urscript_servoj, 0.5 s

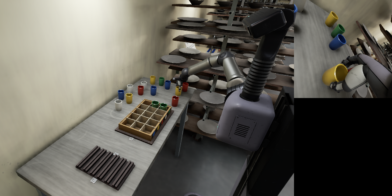R joints 142 59 -3 82 -101 -38 84, 479 -546 60, 0 0 -100, 51 -86 0, 45, tips 12 7 105, 20 64 106, 5 66 106, -9 34 55. Torso joints 770. Base. Camera 145 703 696, 38 -77 -50, -89 -46 4
servoj([2.4757, 1.0384, -0.0510, 1.4321, -1.7628, -0.6575, 1.4593])
rq_move(111)
set_thumb([0.012, 0.007, 0.105])
set_index([0.020, 0.064, 0.106])
set_middle([0.005, 0.066, 0.106])
set_ring([-0.009, 0.034, 0.055])
set_torso([0.770])
set_base([0.000, 0.000, 0.0000])

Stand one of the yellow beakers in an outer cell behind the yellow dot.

servoj([2.4992, 1.0385, -0.0609, 1.4386, -1.7559, -0.6667, 1.4480])
rq_move(168)
set_thumb([0.014, 0.022, 0.104])
set_index([0.019, 0.057, 0.105])
set_middle([0.005, 0.058, 0.104])
set_ring([-0.009, 0.034, 0.052])
set_base([0.000, 0.000, -0.0001])
